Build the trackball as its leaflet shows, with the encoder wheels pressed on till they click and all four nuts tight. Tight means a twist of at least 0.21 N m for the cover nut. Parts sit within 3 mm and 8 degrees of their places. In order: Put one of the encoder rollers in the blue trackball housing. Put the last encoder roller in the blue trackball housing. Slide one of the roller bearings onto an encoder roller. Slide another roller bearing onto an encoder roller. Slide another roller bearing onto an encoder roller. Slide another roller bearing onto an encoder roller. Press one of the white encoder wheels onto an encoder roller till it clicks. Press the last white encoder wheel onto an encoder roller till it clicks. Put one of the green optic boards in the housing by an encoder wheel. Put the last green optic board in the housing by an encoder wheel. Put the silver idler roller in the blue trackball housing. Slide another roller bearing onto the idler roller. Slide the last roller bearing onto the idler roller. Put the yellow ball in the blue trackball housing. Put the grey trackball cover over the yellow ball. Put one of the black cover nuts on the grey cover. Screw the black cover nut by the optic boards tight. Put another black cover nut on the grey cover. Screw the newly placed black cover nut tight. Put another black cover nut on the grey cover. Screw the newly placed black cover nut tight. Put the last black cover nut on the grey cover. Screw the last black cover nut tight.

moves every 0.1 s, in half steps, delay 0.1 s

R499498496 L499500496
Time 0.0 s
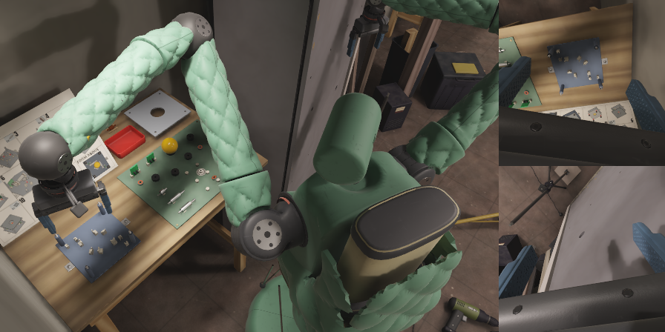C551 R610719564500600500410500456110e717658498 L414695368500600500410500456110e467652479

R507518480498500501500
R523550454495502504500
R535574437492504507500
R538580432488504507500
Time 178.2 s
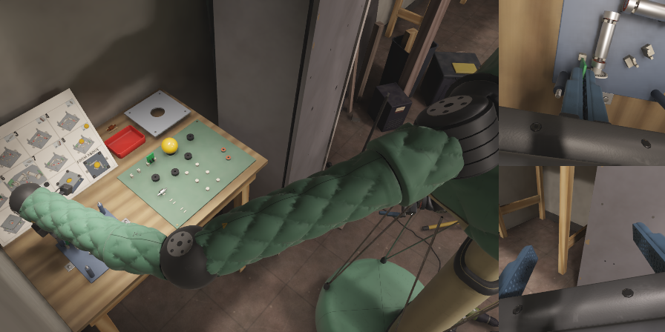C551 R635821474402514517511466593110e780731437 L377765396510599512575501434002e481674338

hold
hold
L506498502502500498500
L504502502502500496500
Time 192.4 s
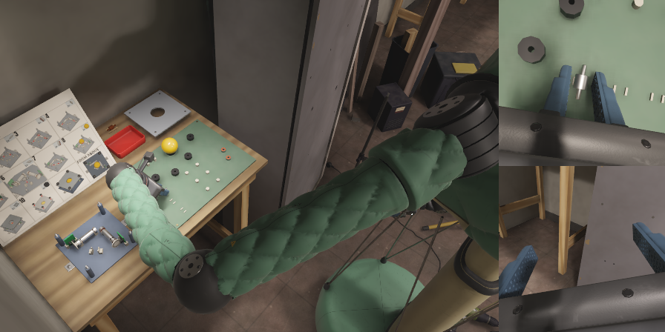C551 R635821474402514517511466593110e780731437 L438774446535584542576500435021e487681328

hold
hold
hold
L502476500
L500452496500502502500
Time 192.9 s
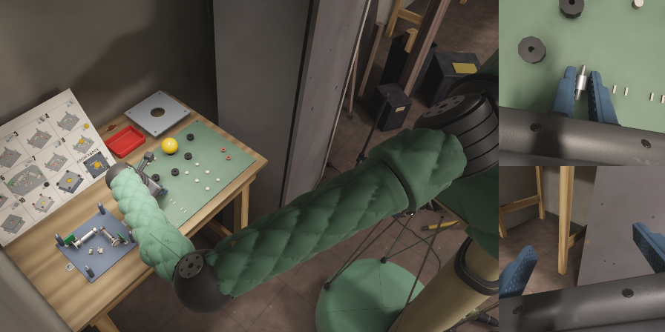C551 R635821474402514517511466593110e780731437 L438774446535584541576500435015e487680328

L484434475498510504500
L467430448496520508500
L452440429495528512500e493460486
L445454419495532512500
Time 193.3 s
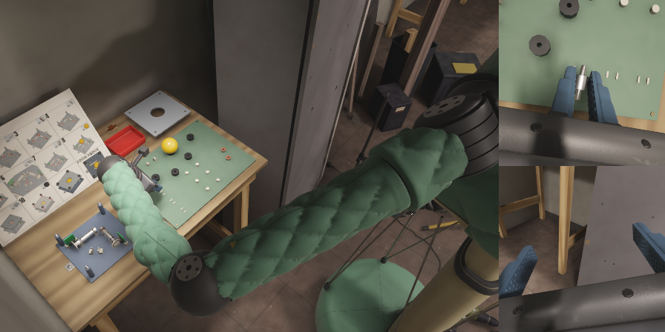C551 R635821474402514517511466593110e780731436 L432761438535586537569502428015e486672323

L441472415495534512500
L436484410493536512500
L436492408493538512500
L438498408493538510500
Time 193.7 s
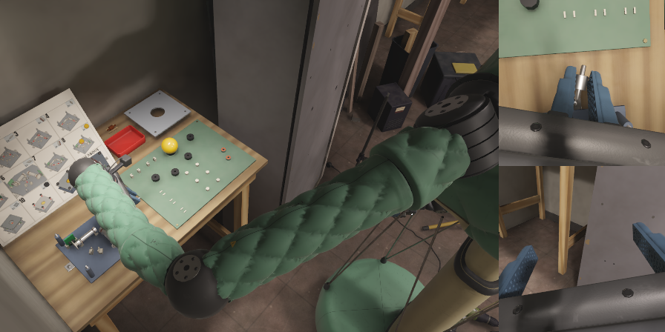C551 R635821474402514517511466593110e780731437 L419757420535590524548504412015e486668323

L436502408493538510500
L441506413492536508500e491500521
L454510431494528506500e489502523
L465510448494522504500
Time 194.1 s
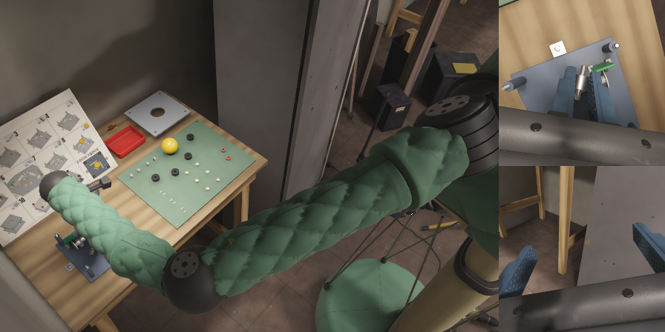C551 R635821474402514517511466593110e780731437 L405758401534593510523503403015e484668325

L471514458496518504500
L474516460496516504500
L482530471498512504500
L489544483498508502500
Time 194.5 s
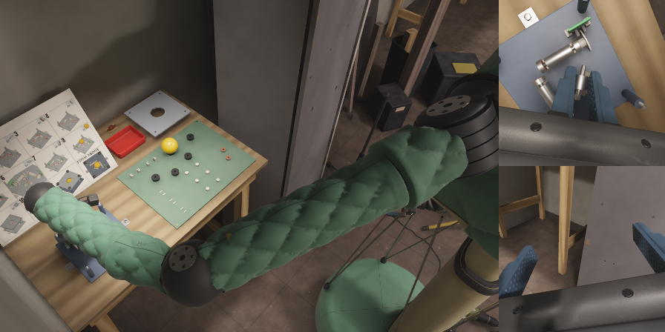C551 R635821474402514517511466593110e780731437 L399761392533594505511501401015e484669327

L496532492
hold
L504496498
hold
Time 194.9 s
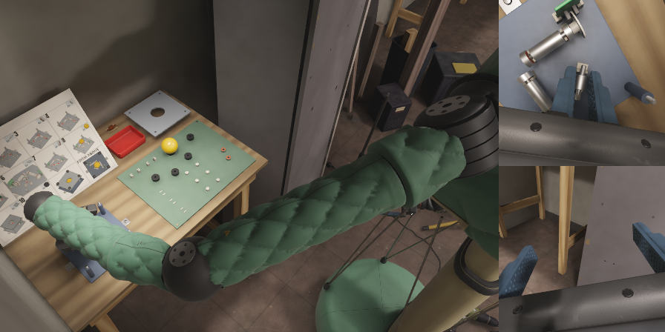C551 R635821474402514517511466593110e780731437 L397768390533594503508500400015e483672331

L504494498500502500500
hold
L502498502500500502500
L504502502500498504500
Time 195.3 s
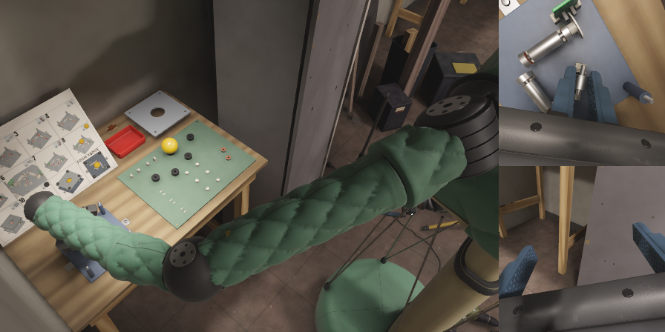C551 R635821474402514517511466593110e780731437 L397768390533595502507500400015e483672330

L504504500
L504504500
L504502502
L506498502
